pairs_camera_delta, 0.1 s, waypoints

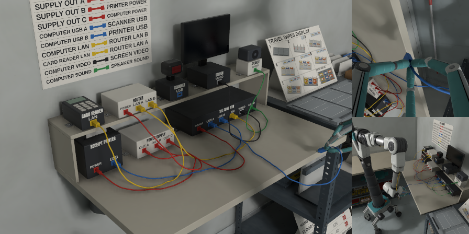R 522 104 1452, -61 57 54, -5 66 -75, 3, tips 0 -9 199, 7 4 200, -6 4 200. Base. Camera 1621, -1 -91 -42

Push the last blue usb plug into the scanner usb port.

position x=-31 y=-20 z=+0 rotation rx=+8.2 ry=-3.3 rz=-1.0 grip=-3 thumb thumb_x=+0 thumb_y=+0 thumb_z=+1 index index_x=-9 index_y=-2 index_z=-3 middle middle_x=+8 middle_y=-2 middle_z=-2 | base forward=+1 left=+0 turn_left=+0.0
